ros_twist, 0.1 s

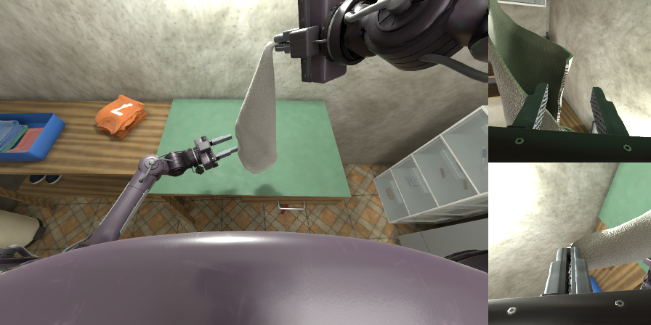R 475 -70 581, 77 43 -47, -41 -23 -88, 3. L 508 45 223, 40 -92 3, 92 40 0, 48. Base. Head 0 60. Camera 121 0 759, 50 0 -87, 0 -100 0

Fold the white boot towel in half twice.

right_twist: {linear: {x: 0.000, y: 0.000, z: 0.000}, angular: {x: 0.00, y: 0.00, z: 0.00}}
right_gripper: {position: 0.000}
left_twist: {linear: {x: 0.007, y: -0.069, z: 0.011}, angular: {x: 0.00, y: 0.00, z: 0.11}}
left_gripper: {position: 0.048}
cmd_vel: {linear: {x: 0.000, y: 0.000}, angular: {z: 0.00}}
head: {pan: 0.00, tilt: 0.00}
